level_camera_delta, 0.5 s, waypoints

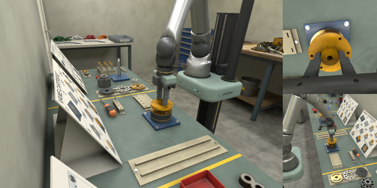R 98 342 683, 0 100 0, 42 0 -91, 38. Base. Camera 447, 1 42 91, 100 -2 0

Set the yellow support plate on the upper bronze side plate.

R501501505500500500463
